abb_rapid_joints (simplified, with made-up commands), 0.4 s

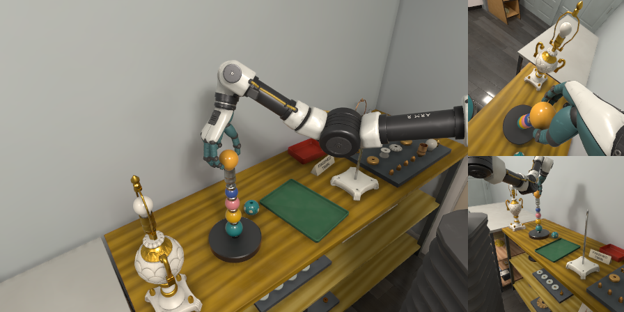R joints 61 30 59 45 -110 -36, 563 -415 351, -24 4 -97, 80 57 -17, 51, tips 14 12 125, 24 78 125, 6 78 125, -10 40 66, -21 39 59. Torso joints 443. Base. Camera 578 289 855, -4 -82 -58, -99 9 -6
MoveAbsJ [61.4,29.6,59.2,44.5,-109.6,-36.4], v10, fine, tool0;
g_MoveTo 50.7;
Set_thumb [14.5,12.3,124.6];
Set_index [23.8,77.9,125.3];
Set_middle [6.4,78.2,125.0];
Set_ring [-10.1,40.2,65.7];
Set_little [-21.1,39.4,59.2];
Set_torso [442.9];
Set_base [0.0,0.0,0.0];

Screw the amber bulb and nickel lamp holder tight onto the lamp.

MoveAbsJ [47.9,31.2,81.8,35.3,-102.8,8.3], v300, fine, tool0;
g_MoveTo 32.8;
Set_thumb [16.7,36.2,120.5];
Set_index [22.5,65.3,123.1];
Set_middle [5.9,65.4,121.8];
Set_ring [-10.0,40.1,60.4];
Set_little [-20.3,40.5,54.9];
Set_base [0.1,0.0,0.0];
